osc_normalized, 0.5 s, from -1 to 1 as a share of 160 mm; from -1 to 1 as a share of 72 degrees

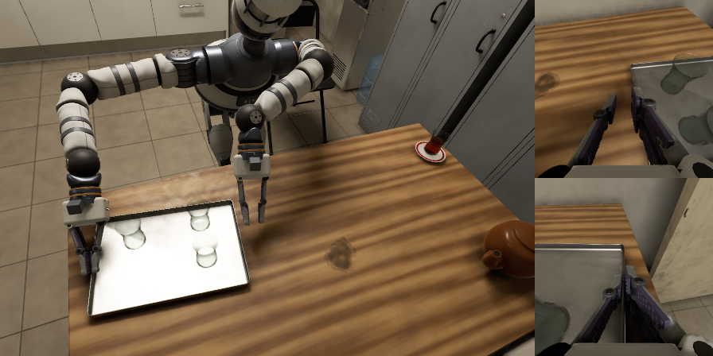R 570 -545 27, 84 -12 -53, -14 -99 1, 3. L 591 -174 82, 70 -17 -69, -25 -97 -1, 24. Camera 974 -359 715, -58 31 -75, 37 92 10

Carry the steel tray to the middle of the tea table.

[-0.089, 0.175, 0.007, -0.001, 0.002, -0.067, 1.00, 0.000, 0.000, 0.000, 0.000, 0.000, 0.000, 0.60]
